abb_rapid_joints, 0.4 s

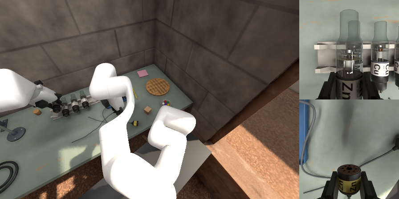R joints -64 -90 57 137 68 110 60, 357 -139 99, 4 5 -100, -99 -10 -5, 31. L joints 15 10 7 111 -1 42 13, 600 113 117, 27 -12 -95, -17 -98 8, 37. Camera -44 -48 650, 48 -40 -78, -64 -77 0
T_ROB_R: MoveAbsJ [-64.0,-89.5,57.1,137.0,68.2,110.3,59.6], vmax, fine, tool0;
T_ROB_R: g_MoveTo 30.8;
T_ROB_L: MoveAbsJ [14.7,9.8,7.3,110.9,-0.6,41.9,13.0], vmax, fine, tool0;
T_ROB_L: g_MoveTo 36.8;

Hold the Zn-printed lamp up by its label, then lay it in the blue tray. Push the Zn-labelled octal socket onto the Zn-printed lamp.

T_ROB_R: MoveAbsJ [-61.2,-87.9,52.8,144.0,75.3,104.5,46.1], vmax, fine, tool0;
T_ROB_R: g_MoveTo 0.0;
T_ROB_L: MoveAbsJ [16.8,10.7,10.6,107.0,4.7,44.7,14.8], vmax, fine, tool0;
T_ROB_L: g_MoveTo 27.0;
